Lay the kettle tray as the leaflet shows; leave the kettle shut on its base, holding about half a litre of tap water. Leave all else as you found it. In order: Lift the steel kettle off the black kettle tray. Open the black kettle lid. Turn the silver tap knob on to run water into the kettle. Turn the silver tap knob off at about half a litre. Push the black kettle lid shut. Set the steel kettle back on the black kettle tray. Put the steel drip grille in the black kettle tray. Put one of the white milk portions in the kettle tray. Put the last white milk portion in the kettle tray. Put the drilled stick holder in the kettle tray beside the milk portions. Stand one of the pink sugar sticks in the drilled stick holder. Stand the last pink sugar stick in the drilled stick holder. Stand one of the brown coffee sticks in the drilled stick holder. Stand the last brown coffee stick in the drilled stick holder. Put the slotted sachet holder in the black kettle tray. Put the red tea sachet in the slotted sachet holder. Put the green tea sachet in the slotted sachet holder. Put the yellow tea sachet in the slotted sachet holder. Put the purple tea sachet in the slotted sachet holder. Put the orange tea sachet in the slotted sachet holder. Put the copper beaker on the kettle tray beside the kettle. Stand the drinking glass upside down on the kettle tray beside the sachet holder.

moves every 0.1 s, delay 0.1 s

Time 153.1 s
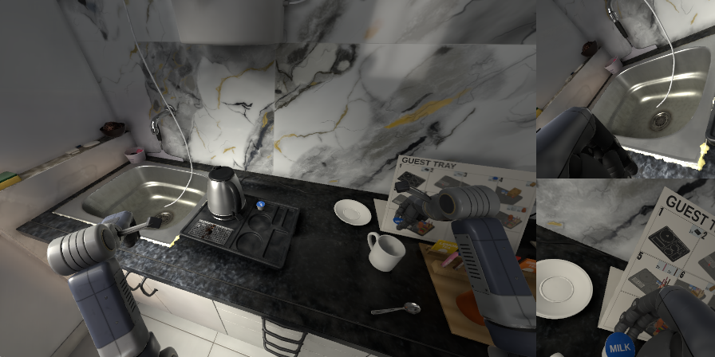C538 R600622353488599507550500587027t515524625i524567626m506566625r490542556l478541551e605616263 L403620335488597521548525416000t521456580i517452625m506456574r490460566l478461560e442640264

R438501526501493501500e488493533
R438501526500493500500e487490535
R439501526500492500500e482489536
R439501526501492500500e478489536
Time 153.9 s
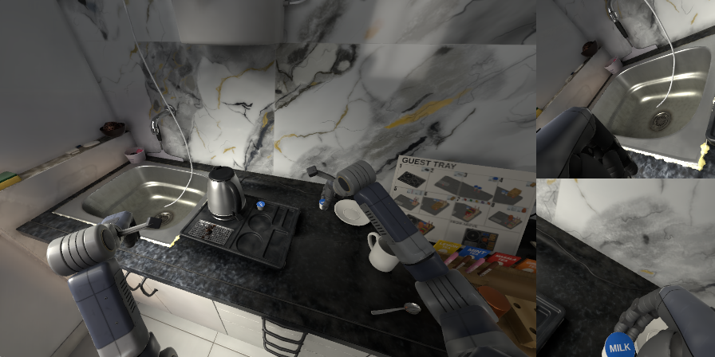C538 R546624376486599504529500596027t515524625i524567626m506566625r490542556l478541551e589608292 L403620335488597522548525416000t521456580i517452625m506456574r490460566l478461560e442640263

R439501526501493500500e462482530
R440501526501493500500
R440504526501493500500
R443509525501493500500
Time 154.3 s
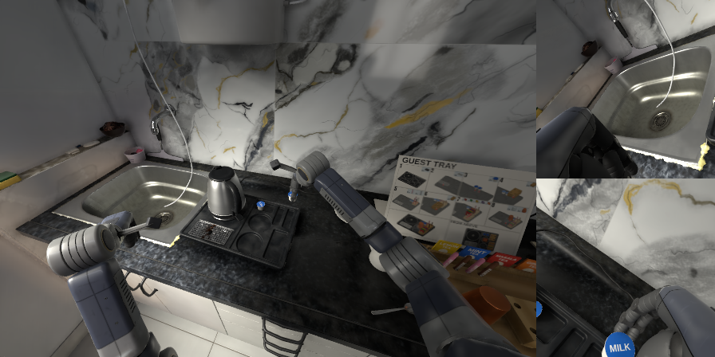C538 R519625388486599502518500598027t515524625i524567626m506566625r490542556l478541551e572600305 L403620335488597521548525416000t521456580i517452625m506456574r490460566l478461560e442640263

R459528518501495501500
R477545510501497501500
R493546503e490512496
R501535500
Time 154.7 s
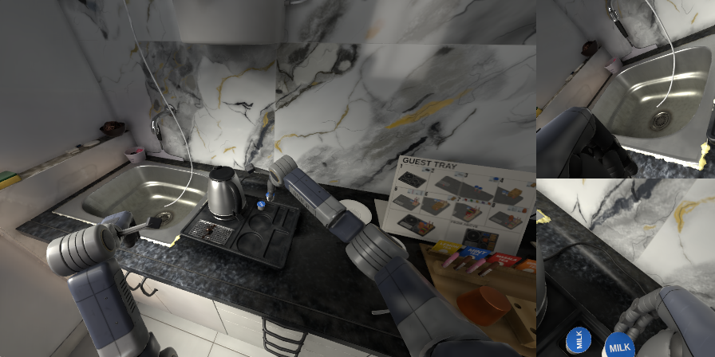C538 R500636396485599501510500600027t515524625i524567626m506566625r490542556l478541551e556598309 L403620335488597521548525416000t521456580i517452625m506456574r490460566l478461560e443640263

R503519499
hold
R501499499
Rt500511497i499493498m500496499r500501500
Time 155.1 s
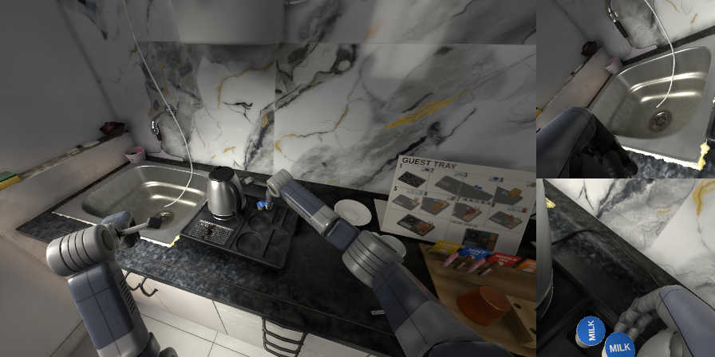C538 R499646397485599502510500600027t515524625i524567626m506566625r490542556l478541551e555601308 L403620335488597522548525416000t521456580i517452625m506456574r490460566l478461560e442640263

hold
hold
R502499499
R503499499
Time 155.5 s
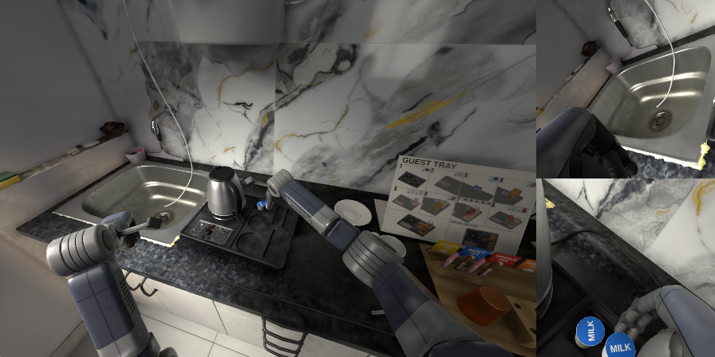C538 R500646397485599502510500600027t514524624i524567625m506566625r490543556l478541551e555601308 L403620335488597521548525416000t521456580i517452625m506456574r490460566l478461560e442640263

hold
hold
hold
R499506498502500498500
R498512498503500496500
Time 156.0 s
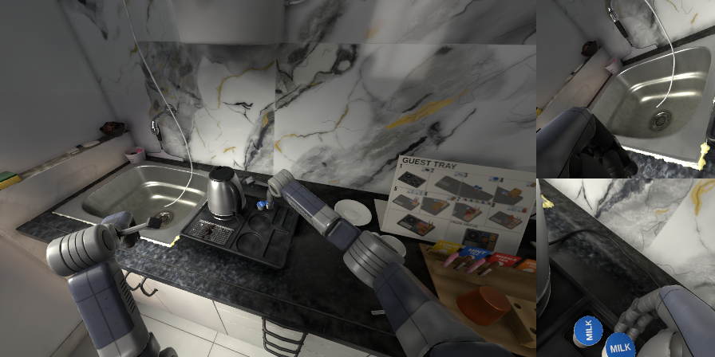C538 R500646397485599502510500600027t514524624i524567625m506566625r490543556l478541551e556601308 L403620335488597522548525416000t521456580i517452625m506456574r490460566l478461560e442640263

R499513498
R501510499
R501505499
hold
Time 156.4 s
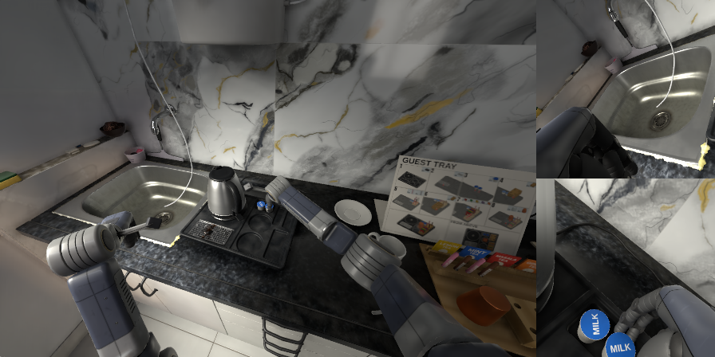C538 R500651397489599504510497599027t514524624i524567625m506566625r490543556l478541551e554603307 L403620335488597522548525416000t521456580i517452625m506456574r490460566l478461560e443640263

Rt503511498
hold
hold
hold
